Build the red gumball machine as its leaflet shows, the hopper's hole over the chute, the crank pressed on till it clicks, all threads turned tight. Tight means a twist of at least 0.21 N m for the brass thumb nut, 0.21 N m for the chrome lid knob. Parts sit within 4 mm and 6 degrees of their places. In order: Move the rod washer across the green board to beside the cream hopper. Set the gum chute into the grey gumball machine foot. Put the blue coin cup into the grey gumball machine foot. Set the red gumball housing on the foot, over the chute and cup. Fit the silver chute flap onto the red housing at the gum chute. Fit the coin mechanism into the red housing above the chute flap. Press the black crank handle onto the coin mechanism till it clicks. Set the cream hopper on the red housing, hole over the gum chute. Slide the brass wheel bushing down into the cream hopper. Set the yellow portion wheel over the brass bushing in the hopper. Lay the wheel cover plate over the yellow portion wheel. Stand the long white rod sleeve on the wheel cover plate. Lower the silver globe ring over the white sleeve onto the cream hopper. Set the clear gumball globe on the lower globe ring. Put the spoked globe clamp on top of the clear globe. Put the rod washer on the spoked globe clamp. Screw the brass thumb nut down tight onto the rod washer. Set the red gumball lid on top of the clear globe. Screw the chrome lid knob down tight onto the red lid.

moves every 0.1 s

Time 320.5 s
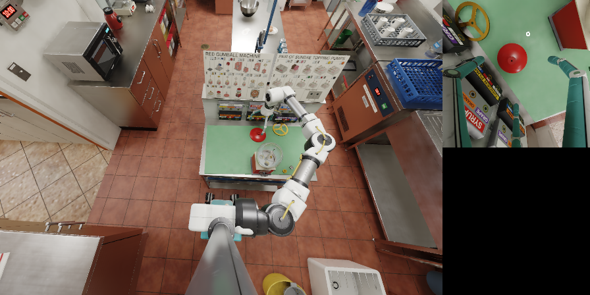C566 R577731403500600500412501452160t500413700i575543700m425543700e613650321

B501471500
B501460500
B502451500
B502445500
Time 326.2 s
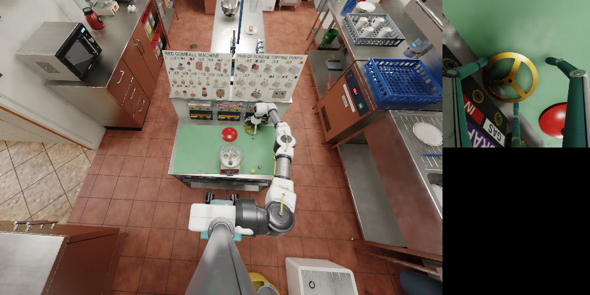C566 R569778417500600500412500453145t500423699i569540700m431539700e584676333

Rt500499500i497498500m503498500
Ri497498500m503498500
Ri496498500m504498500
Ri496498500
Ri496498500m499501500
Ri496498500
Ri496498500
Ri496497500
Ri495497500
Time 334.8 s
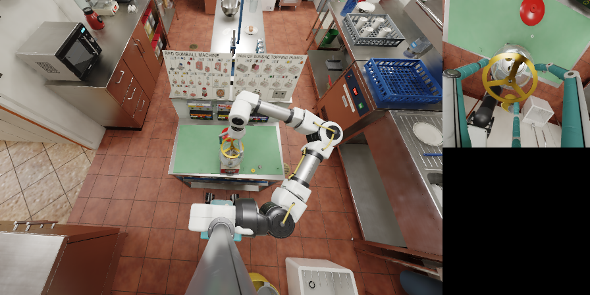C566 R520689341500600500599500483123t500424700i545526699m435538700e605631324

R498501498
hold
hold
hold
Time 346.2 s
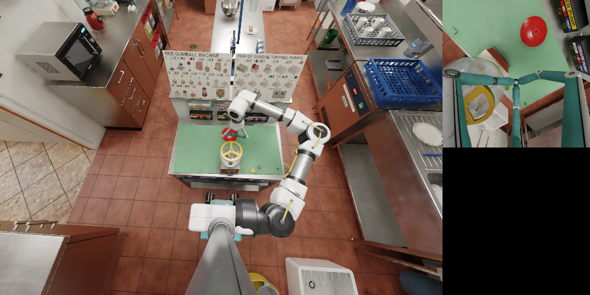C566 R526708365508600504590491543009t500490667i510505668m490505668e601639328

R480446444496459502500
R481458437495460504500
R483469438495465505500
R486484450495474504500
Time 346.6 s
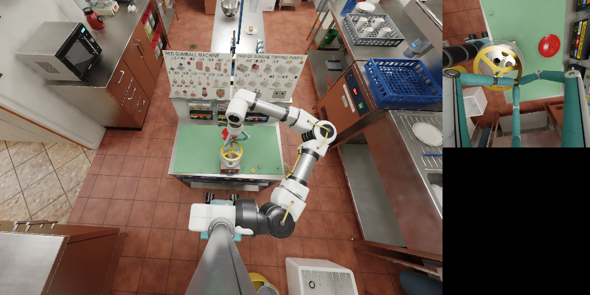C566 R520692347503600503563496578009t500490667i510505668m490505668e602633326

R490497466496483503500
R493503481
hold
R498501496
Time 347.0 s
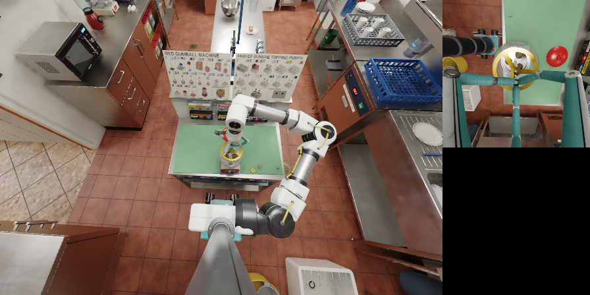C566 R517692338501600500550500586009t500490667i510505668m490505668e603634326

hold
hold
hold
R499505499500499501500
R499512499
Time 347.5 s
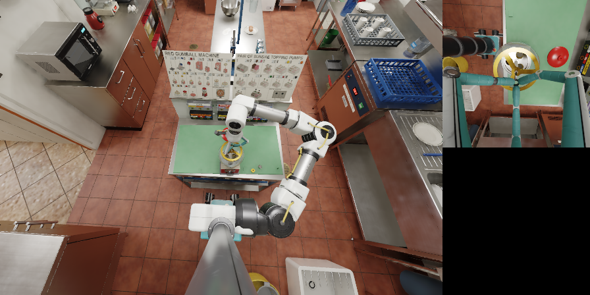C566 R517692338500600499550500586009t500490667i510505668m490505668e603635326

R499526499t500502499m502498499e508512497
R499537499
R499538499501500500500
R499532499
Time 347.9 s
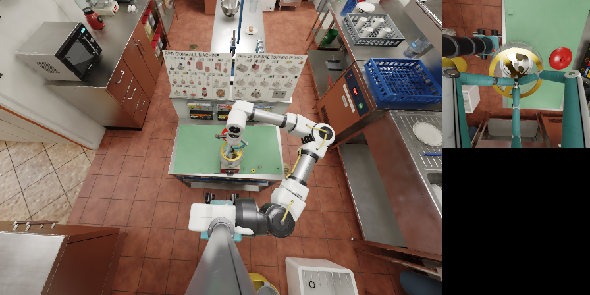C566 R517702338500600499550501587009t500490667i510505668m490505668e604639326

R499520499
hold
hold
hold
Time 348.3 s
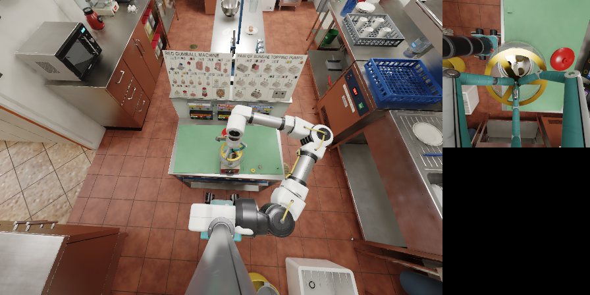C566 R517707338500600500550500587009t500489667i510505668m490505668e605642326

hold
Rt500502499i498499499m502499499
Rt500501500i499500500m501500500
Rt500499500i501500500m499500500
Rt500498500i501501500m499501500
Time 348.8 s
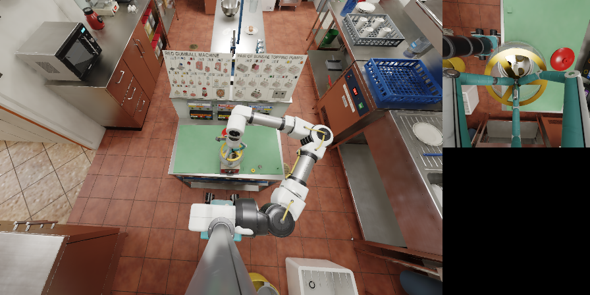C566 R517708338499600500550500587010t500489667i510505668m490505668e605642326

Rt500498500i502501500m498501500
Rt500497500i503502500m497502500
Rt500495500i505503500m495503500
Rt500496500
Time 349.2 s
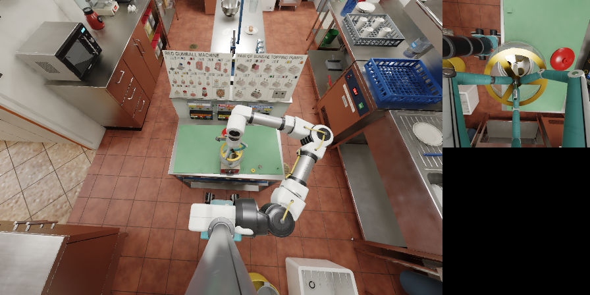C566 R517708338499600500550500587020t500484667i514508668m486508668e605642326

hold
Ri500500499m500500499
R498496499
R498481499m501500500
R499463499
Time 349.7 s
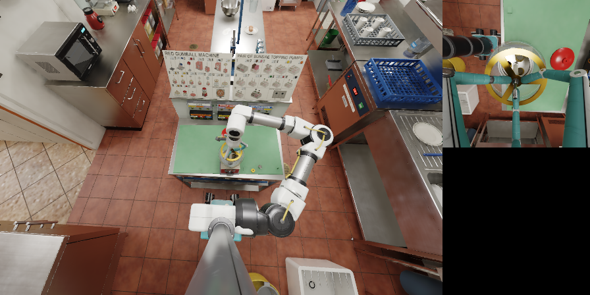C566 R517706338499600500550500587022t500483667i515508667m485508667e605641326

R500454498
R503456497
R512470495500499499500
R525485492
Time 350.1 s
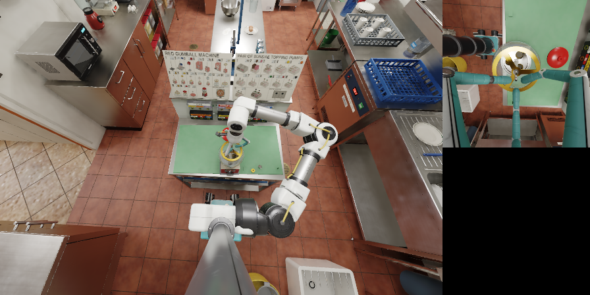C566 R519693338499600500550500587022t500483667i515508667m485508668e605635325

R542502487500498499500
R557514482501498498500t500497500i503502500m497502500e553512457
R566523479t500492500i507504500m492504500e561517445
R569528477t500490500i509505500m491505500
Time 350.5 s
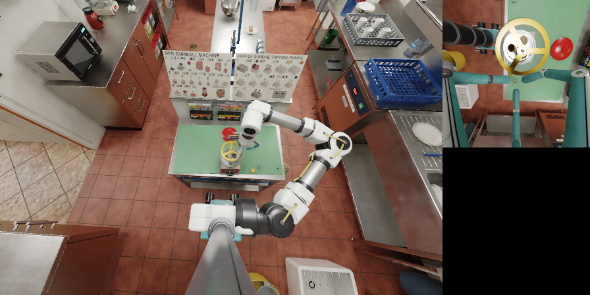C566 R535696333501600501548499588029t500479667i518510667m482510668e620638313

R566534477500502498500
R562540476500505498500m497502500
R553549478499508498500
R544557481499509499500
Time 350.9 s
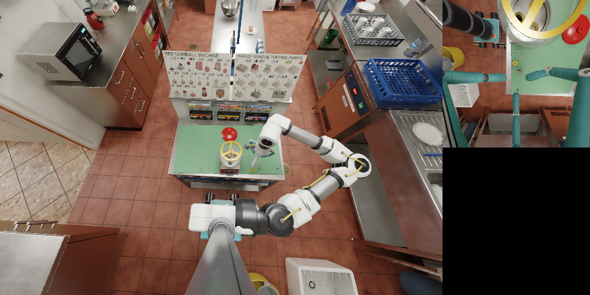C566 R556709327502600501551498586043t500472667i524514667m476514668e635646293

R532566487499508499500
R522572492500506500500e515520464
R513576497500504500500
R507577501500502501500
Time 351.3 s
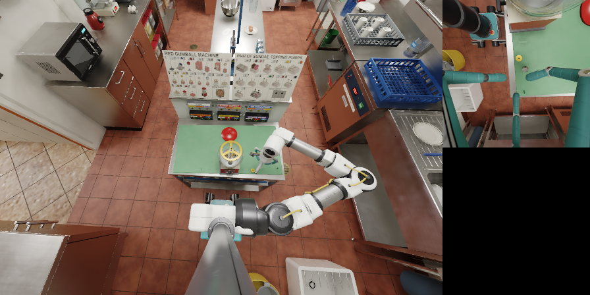C566 R565731324502600500558499581044t500472667i524514667m475514668e640653282

R503578503
R500578504
R498576504500499501500
R497571504
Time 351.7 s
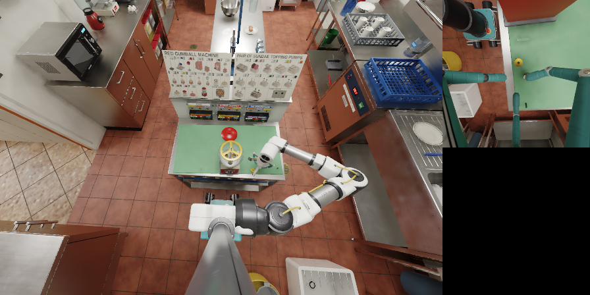C566 R565756325501600499558500581044t500472667i524514667m475514668e639662284

R494563503
R493553502
R493535501
R495518500e497505503
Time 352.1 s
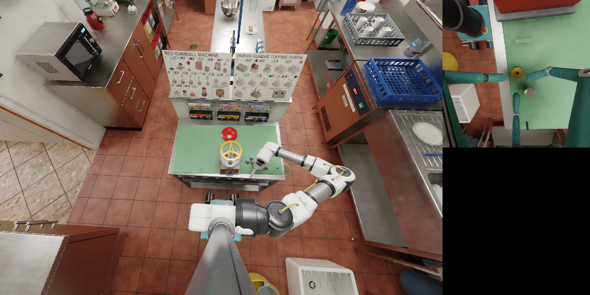C566 R564775326501600499558501582044t500472667i524514667m475514668e636669288

hold
hold
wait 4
R498498500
hold
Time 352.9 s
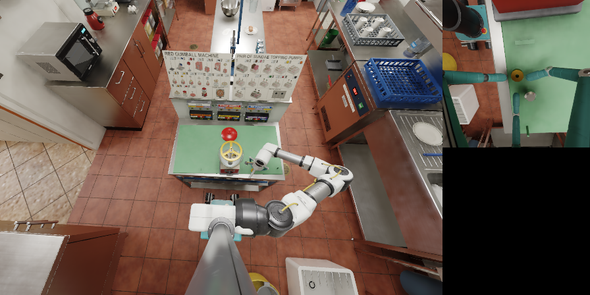C566 R564777326500600499558500582044t500472667i524514667m475514668e635670289

hold
hold
R497508500501499501500
R495516500
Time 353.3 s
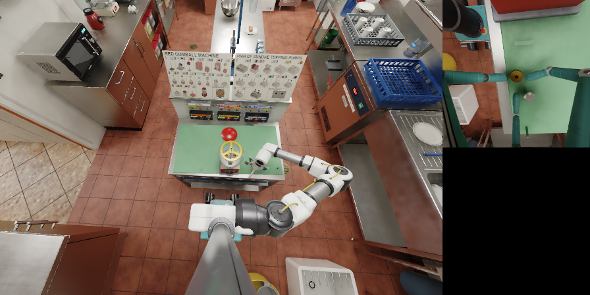C566 R563778327500600500558500582044t500472667i524514667m475514668e635670289

R495522500
R496520500
R498513500
R498506499
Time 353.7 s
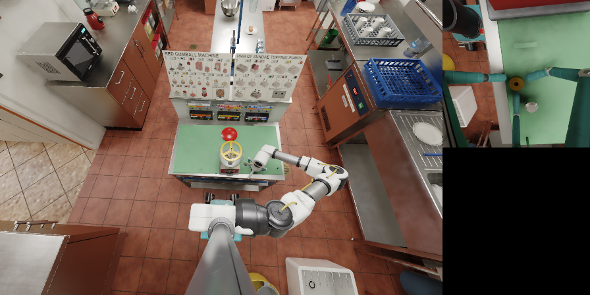C566 R562785327499600500557500582044t500472667i524514667m475514668e633673290

hold
Rt500503500i498499500m503499500
Rt500505500i496498500m505497500
Rt500505500i496498500
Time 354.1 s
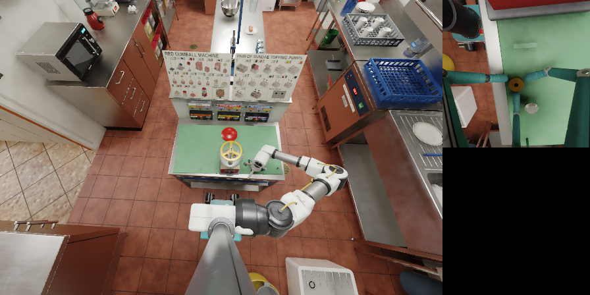C566 R562785327499600500557500582036t500476667i522512667m479512668e633674290

Rt500505500i496498500m504497500
R499499499t500505500i496498500m505497500
Rt500505500i496498500
Rt500499500i496498500m505498500
Rt500501500i500499500m501500500
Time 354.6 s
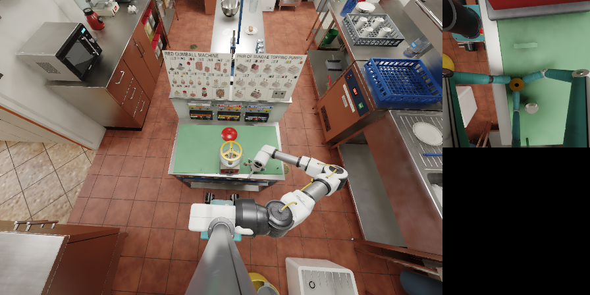C566 R562785327499600500557500582026t500480668i517510668m484509668e633674290

Rt500503498i497498498m503498498
Rt500507497i494497497m506497496
Rt500507496i492496496m508495495
Rt500504498i495497497m506497497
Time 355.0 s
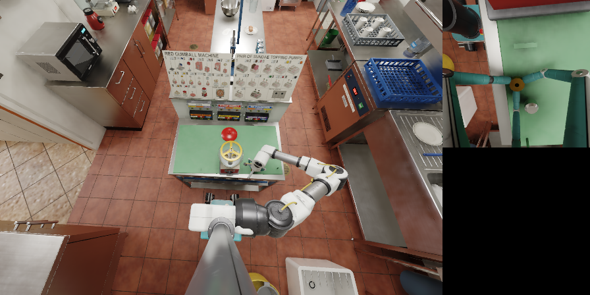C566 R562785327499600500557500582024t500483666i517510667m484509667e633674290

Rt500503499
hold
Ri495497498
hold
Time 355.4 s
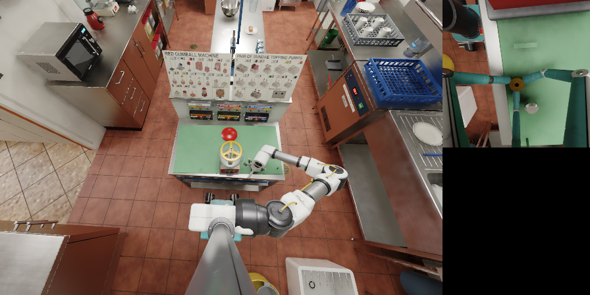C566 R562785327499600500557500582024t500482667i517510667m484509667e633674290

hold
R502486498500499500500
R505471498500497500500
R507451498500488499500
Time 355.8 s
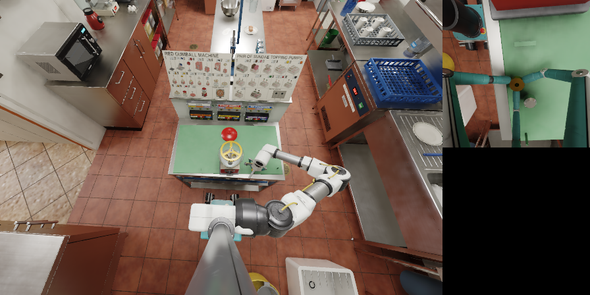C566 R563780327499600500555500583024t500482667i517510667m485509667e634672289

R506436497500479499500
R506426498500469498500
R505421498500464498500t500504498i494497497m506497497
R504419499500461498500t500505498i493497497m507497497e511467484
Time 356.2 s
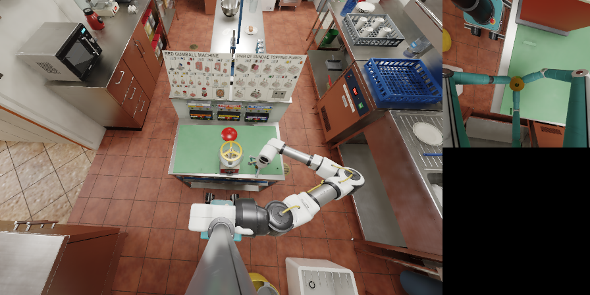C566 R566757327501600501525499597024t500482667i517510667m485509667e639663284

R502419498500461498500t500506497i492496496m508496496e509467486
R498418499500462498500
R492419499499464498500
R483421500499468499500
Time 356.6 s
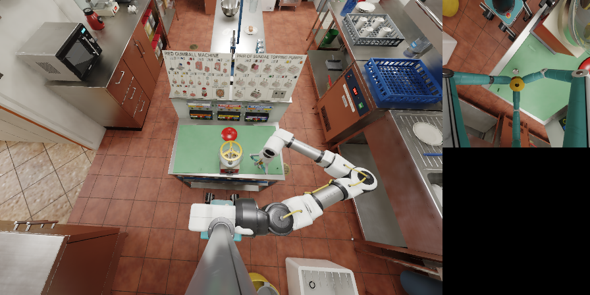C566 R565731327502600502483498599024t500483666i517510667m485509667e640653282

R473424501499472499500
R462430503498476499500
R452435505498479500500e473474548
R443443509498479500500e464472556
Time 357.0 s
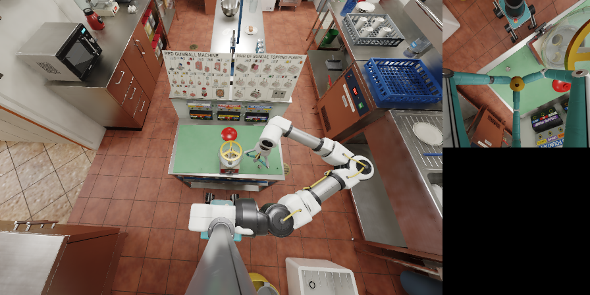C566 R553708328502600501457500590024t500483666i517510667m485509667e635645293

R437449512498477500500
R432457514499472500500
R430462517499469501500
R432469518499467501500e446484549
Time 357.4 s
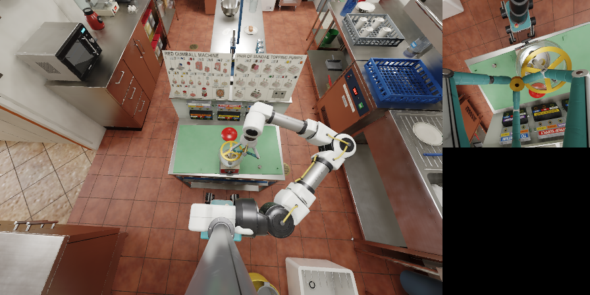C566 R532695333501600500431501573024t500483666i517510667m485509667e619637314

R437475517499468501500e451486540
R452487513500475501500t500505498i492497496m509497496
R467498508500483501500
hold
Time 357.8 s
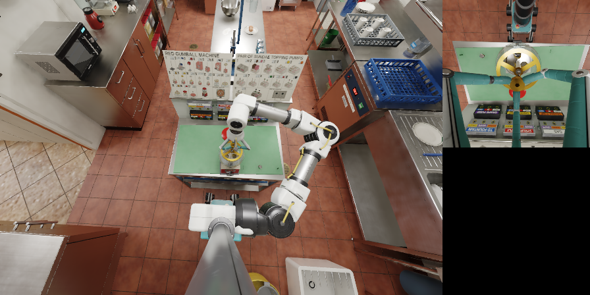C566 R518691337501600499414501552024t500483666i517510667m485510667e605633325

Rt500503498i493497497m507497496
R498500499t500502499i494498498m506498497
Ri494497497
hold
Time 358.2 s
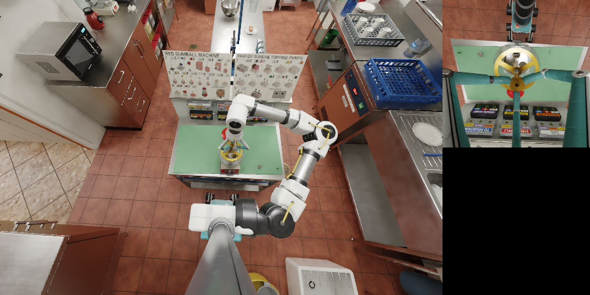C566 R517691338500600499413500550024t500483667i517510667m485510667e603633326

hold
hold
hold
R498500499
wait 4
R499500498
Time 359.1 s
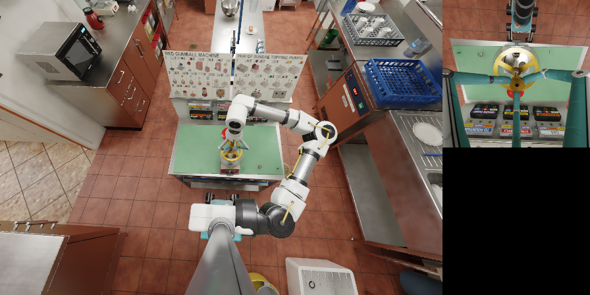C566 R517691338500600499414500550024t500483667i517510667m485510667e603633326

R500502498501499500500
R500504498
R500504498
R500505498
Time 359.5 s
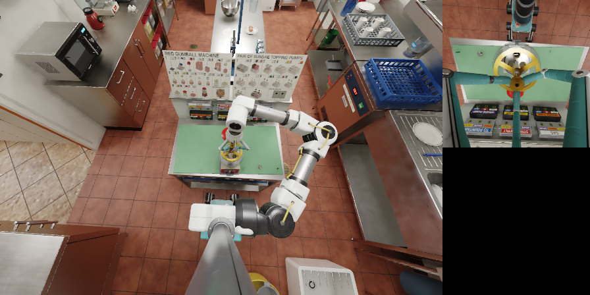C566 R517693338500600500413500550024t500483667i517510667m485510667e603634326

R499505498
R499506498
R499505499
R498504499
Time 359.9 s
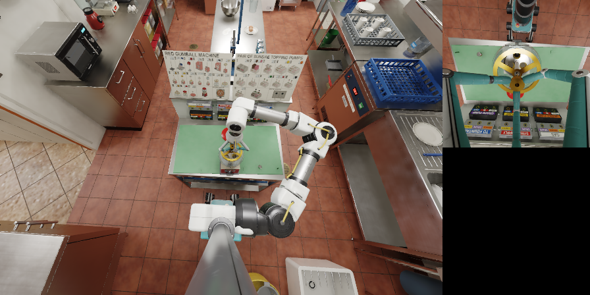C566 R518695337500600500413500549024t500483667i517510667m485510667e604635326

hold
hold
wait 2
R499501498
R499505498
